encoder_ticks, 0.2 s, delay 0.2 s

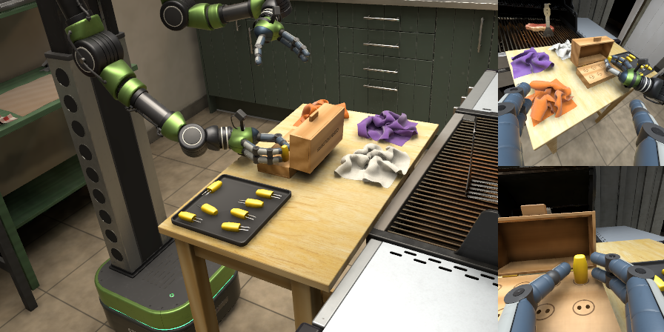R joints -1 13 46 123 -44 -44, 703 -152 59, 100 -5 -5, -5 -100 3, 26, tips 0 -22 145, 12 21 147, -12 21 146. L joints 16 -2 101 73 -100 32, 546 141 177, 67 -55 -50, -58 -81 12, 126, tips 0 75 145, 12 -74 147, -12 -74 147. Torso joints 842. Base. Camera 1309 -1099 687, -52 69 -51, 83 54 -11
2032,2197,2568,3447,1551,1553,26,0,-22,145,12,21,147,-12,21,146,2227,2028,3199,2881,911,2416,126,0,75,145,12,-74,147,-12,-74,147,842,0,0,2048

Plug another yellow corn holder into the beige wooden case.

2031,2154,2636,3426,1564,1583,27,0,-22,145,12,21,147,-12,21,146,2228,2028,3200,2881,911,2416,126,0,75,145,12,-74,147,-12,-74,147,842,0,0,2048
